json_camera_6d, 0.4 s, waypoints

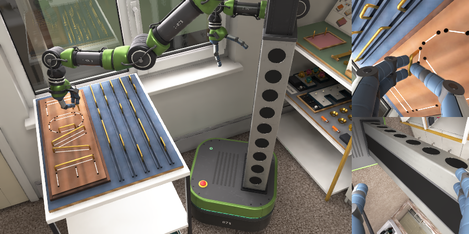R 264 -293 1576, 60 79 14, 75 -50 -43, 126, tips 0 -75 146, 12 74 147, -12 74 147. L -436 -59 1425, 19 46 87, -36 85 -38, 1, tips 0 8 145, 12 -10 147, -12 -10 147. Base. Camera 1754, -5 -75 -67
{"right": {"position": [0.264, -0.293, 1.576], "rotation": [0.270, -0.364, 0.891, 0.754, -0.495, -0.431], "gripper": 0.126, "thumb": [0.000, -0.075, 0.146], "index": [0.012, 0.074, 0.147], "middle": [-0.012, 0.074, 0.147]}, "left": {"position": [-0.436, -0.059, 1.425], "rotation": [0.914, 0.236, -0.330, -0.357, 0.854, -0.377], "gripper": 0.001, "thumb": [0.000, 0.008, 0.145], "index": [0.012, -0.010, 0.147], "middle": [-0.012, -0.010, 0.147]}, "base": [0.000, 0.000, 0.000]}

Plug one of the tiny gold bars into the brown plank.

{"right": {"position": [0.264, -0.293, 1.576], "rotation": [0.265, -0.362, 0.894, 0.756, -0.497, -0.426], "gripper": 0.126, "thumb": [0.000, -0.075, 0.146], "index": [0.012, 0.074, 0.147], "middle": [-0.012, 0.074, 0.147]}, "left": {"position": [-0.435, -0.043, 1.439], "rotation": [0.914, 0.238, -0.329, -0.355, 0.862, -0.362], "gripper": 0.000, "thumb": [0.000, -0.002, 0.141], "index": [0.012, -0.001, 0.143], "middle": [-0.012, -0.001, 0.143]}, "base": [0.000, 0.000, 0.000]}
